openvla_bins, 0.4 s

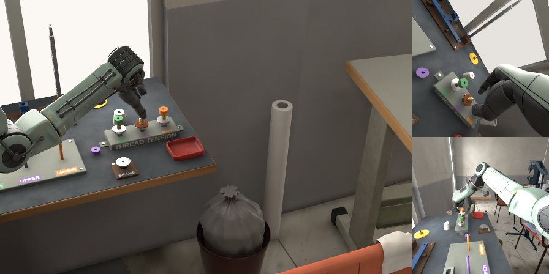R -185 -77 1873, 34 65 68, -45 -52 73, 17, tips 19 31 148, 20 82 150, 8 52 89, -13 48 80. Camera 1916, 1 -81 -58

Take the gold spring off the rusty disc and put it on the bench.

131 145 146 131 133 129 38 128 128 128 128 128 128 128 128 128 128 128 128
